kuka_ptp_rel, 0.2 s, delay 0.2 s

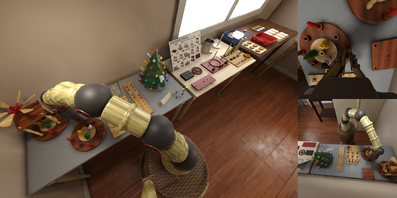R joints -46 36 22 64 0 58 -53, 530 520 834, 0 -1 -100, 99 17 0, 12. Torso joints 112. Base. Camera 42 171 1589, 50 -21 -84, -38 -92 1

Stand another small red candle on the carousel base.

PTP_REL {A1 -0.06, A2 0.22, A3 0.09, A4 -0.07, A5 0.00, A6 -0.25, A7 0.06}
GRIP(0.0)
